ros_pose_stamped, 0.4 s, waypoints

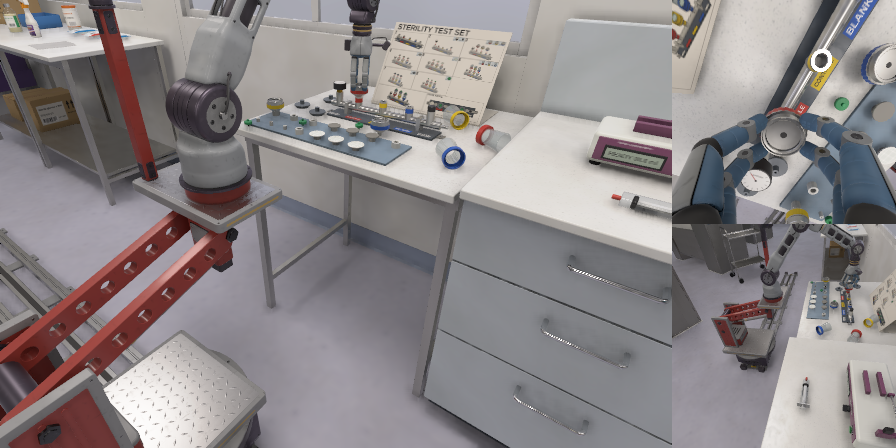R 895 -23 973, -1 1 -100, -87 -50 1, 34, tips 19 -25 146, 18 25 147, -18 25 147, -18 -27 147. Base. Camera -240 -769 1316, 67 50 -55, 60 -80 0
pose: {position: {x: 0.8949, y: -0.0233, z: 0.9728}, orientation: {x: 0.866, y: -0.500, z: -0.007, w: 0.001}}
gripper: {position: 0.0341}
thumb: {thumb_x: 0.0191, thumb_y: -0.0248, thumb_z: 0.1457}
index: {index_x: 0.0184, index_y: 0.0252, index_z: 0.1466}
middle: {middle_x: -0.0184, middle_y: 0.0251, middle_z: 0.1467}
ring: {ring_x: -0.0184, ring_y: -0.0267, ring_z: 0.1466}
base: {forward: 0.0000, left: 0.0000, turn_left: 0.000}

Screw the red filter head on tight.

pose: {position: {x: 0.8965, y: -0.0224, z: 0.9723}, orientation: {x: 0.863, y: -0.505, z: -0.006, w: 0.000}}
gripper: {position: 0.0586}
thumb: {thumb_x: 0.0184, thumb_y: -0.0380, thumb_z: 0.1459}
index: {index_x: 0.0184, index_y: 0.0384, index_z: 0.1460}
middle: {middle_x: -0.0184, middle_y: 0.0379, middle_z: 0.1463}
ring: {ring_x: -0.0184, ring_y: -0.0377, ring_z: 0.1460}
base: {forward: 0.0000, left: 0.0004, turn_left: 0.000}
